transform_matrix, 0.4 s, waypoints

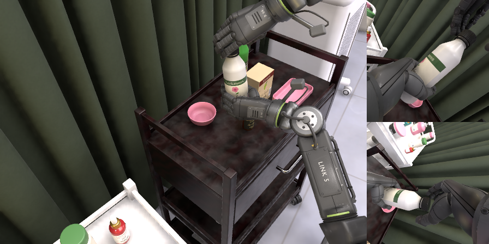R 558 0 1027, 49 -29 -82, 47 88 -3, 56, tips 13 5 104, 18 74 105, 3 74 105, -11 74 102, -23 74 92. L 568 -11 903, 78 -61 -10, -62 -79 -1, 17, tips 14 -24 102, 17 -60 105, 3 -46 103, -10 -58 102, -23 -59 91. Camera 296 541 1440, 42 -53 -73, -83 -55 -8
right matrix: -0.734 0.466 0.494 0.558 0.367 0.884 -0.289 0.000 -0.571 -0.031 -0.820 1.027; gripper: 0.056; thumb: 0.013 0.005 0.104; index: 0.018 0.074 0.105; middle: 0.003 0.074 0.105; ring: -0.011 0.074 0.102; little: -0.023 0.074 0.092
left matrix: 0.071 -0.617 0.784 0.568 -0.064 -0.787 -0.614 -0.011 0.995 -0.007 -0.095 0.903; gripper: 0.017; thumb: 0.014 -0.024 0.102; index: 0.017 -0.060 0.105; middle: 0.003 -0.046 0.103; ring: -0.010 -0.058 0.102; little: -0.023 -0.059 0.091

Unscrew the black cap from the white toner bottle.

right matrix: -0.706 0.567 0.425 0.567 0.447 0.822 -0.354 -0.002 -0.550 -0.060 -0.833 1.027; gripper: 0.057; index: 0.017 0.074 0.105; ring: -0.011 0.073 0.102; little: -0.023 0.075 0.092
left matrix: 0.071 -0.617 0.783 0.568 -0.066 -0.787 -0.614 -0.011 0.995 -0.008 -0.097 0.903; gripper: 0.002; thumb: 0.014 -0.054 0.090; index: 0.017 -0.055 0.105; middle: 0.004 -0.031 0.096; little: -0.022 -0.054 0.090
